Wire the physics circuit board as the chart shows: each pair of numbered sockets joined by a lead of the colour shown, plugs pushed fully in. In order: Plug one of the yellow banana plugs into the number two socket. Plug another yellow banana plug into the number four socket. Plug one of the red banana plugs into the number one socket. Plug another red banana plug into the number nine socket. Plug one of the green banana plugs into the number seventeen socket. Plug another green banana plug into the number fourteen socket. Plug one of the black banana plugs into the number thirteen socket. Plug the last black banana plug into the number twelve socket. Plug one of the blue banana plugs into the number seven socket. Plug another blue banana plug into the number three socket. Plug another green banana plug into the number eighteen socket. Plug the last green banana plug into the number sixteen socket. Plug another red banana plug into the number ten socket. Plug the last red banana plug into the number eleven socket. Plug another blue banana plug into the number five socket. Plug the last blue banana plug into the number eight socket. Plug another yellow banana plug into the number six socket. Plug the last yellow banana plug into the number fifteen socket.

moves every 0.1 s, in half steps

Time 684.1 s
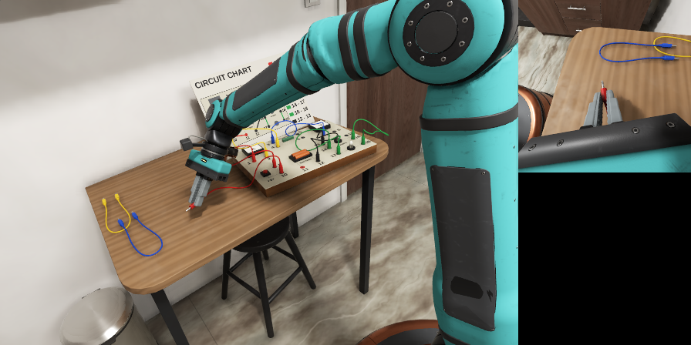C532 R438618416451577460422481560009

R560370530560470549500
R562380530567468547500
R563390531570468543500
R569400532572468538500
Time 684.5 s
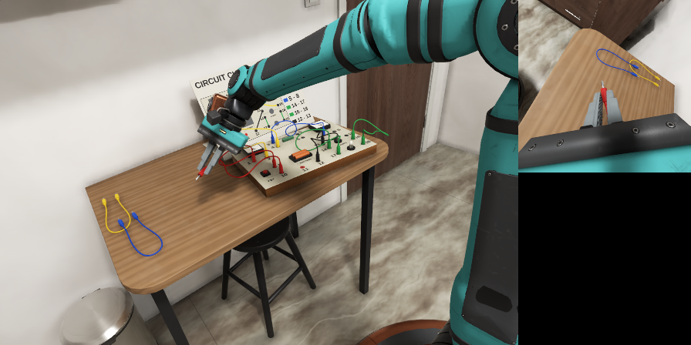C532 R447600420438574476423446535009

R577412538576470533500
R590432545580472527500
R604452550582472520500
R614472557585474514500
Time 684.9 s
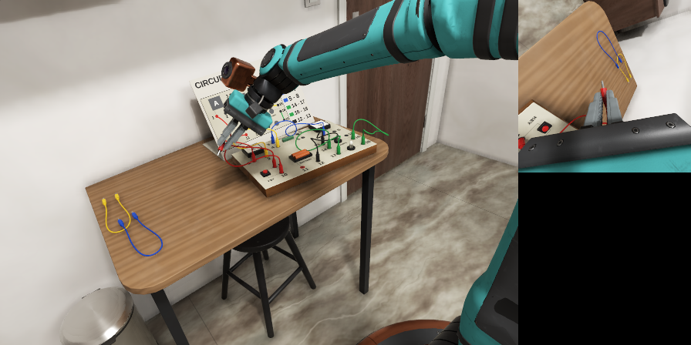C532 R463587429427568499433427486009

R620486560586476505500
R624494561586478498500
R626498563586480490500
R631500566585482484500
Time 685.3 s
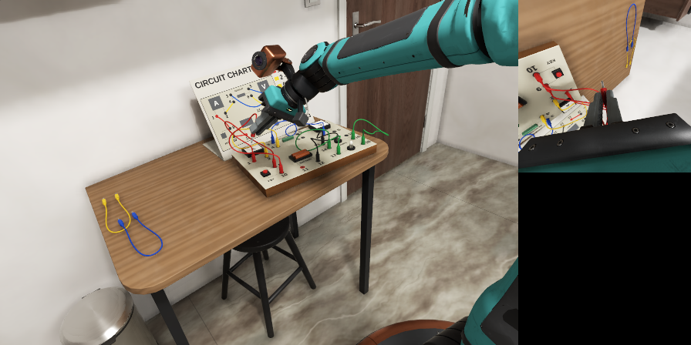C532 R481586438425563520437441449009

R635502567582484478500
R627516561573488475500
R612536554560490471500
R586570543543488471500
